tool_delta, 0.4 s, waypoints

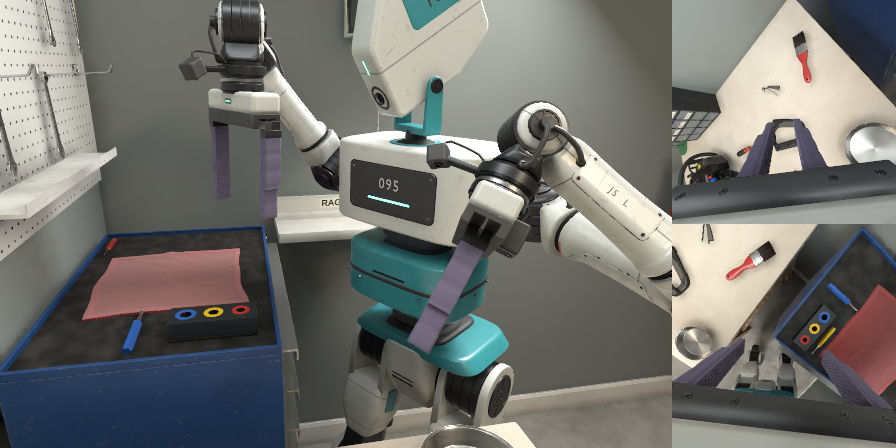R -144 199 715, -4 100 -2, -66 -1 75, 128. L 95 274 439, -49 79 -37, 17 51 84, 32. Base. Camera 477, 0 32 95, 100 -1 0

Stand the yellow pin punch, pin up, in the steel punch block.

R469591565496514521438 L500500500500500500500 B500500500
